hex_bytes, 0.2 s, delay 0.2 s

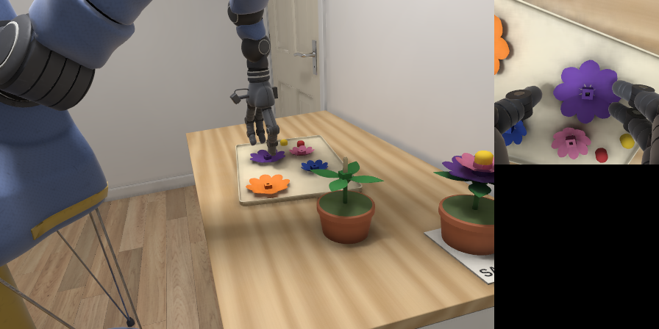R 14 335 943, -1 100 -1, -34 1 94, 87, tips 0 -55 176, 15 54 178, -15 54 178. Camera 400, -4 39 92, 99 11 0

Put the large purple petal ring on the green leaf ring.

7F28108C17F580681D6D5800800800800800800800800800
